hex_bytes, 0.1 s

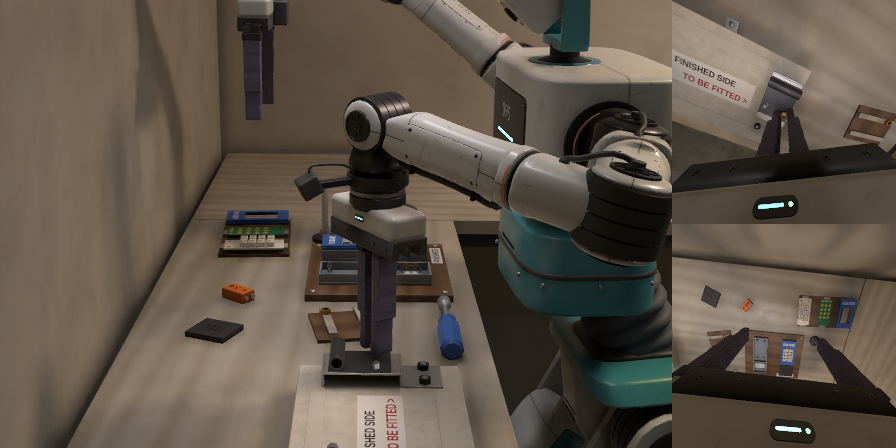R -117 292 1649, 0 100 0, 7 0 100, 128. L 46 485 1168, 0 100 0, -52 0 85, 12. Base. Camera 560, 0 28 96, 100 0 0

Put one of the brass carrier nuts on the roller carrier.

8008008008008008000008008008007FF800AACFFF800800800
